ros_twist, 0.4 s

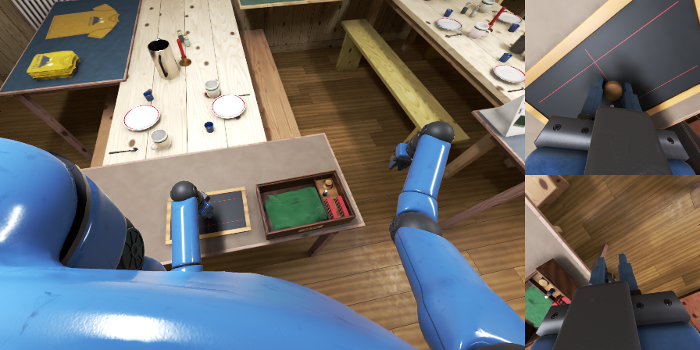R 688 -327 162, 17 1 -98, 8 -100 0, 22. L 346 331 30, 13 -4 -99, -30 -95 0, 32. Base. Camera 95 20 867, 49 15 -86, 29 -96 0

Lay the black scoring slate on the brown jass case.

right_twist: {linear: {x: 0.000, y: 0.000, z: 0.000}, angular: {x: 0.00, y: 0.00, z: 0.00}}
right_gripper: {position: 0.022}
left_twist: {linear: {x: 0.001, y: -0.001, z: 0.014}, angular: {x: 0.00, y: 0.00, z: 0.00}}
left_gripper: {position: 0.023}
cmd_vel: {linear: {x: 0.000, y: 0.000}, angular: {z: 0.000}}
